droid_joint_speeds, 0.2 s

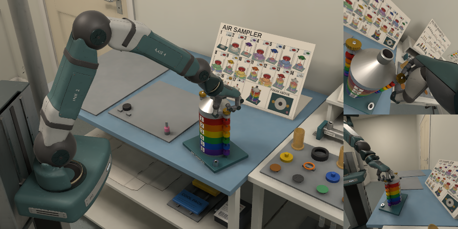R joints -40 21 110 13 0, 478 376 199, 0 0 -100, 76 65 0, 20, tips 17 22 106, 17 72 107, 6 43 74. Torso joints 670. Base. Camera 658 -908 1085, -23 80 -56, 97 24 -6

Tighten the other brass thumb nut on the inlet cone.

[0.00, -0.01, -0.01, 0.02, 0.00, 0.79, 0.000, 0.000, 0.000, 0.000, 0.000, 0.000, 0.000, 0.000, 0.000, 0.000, 0.000, 0.000, 0.00]
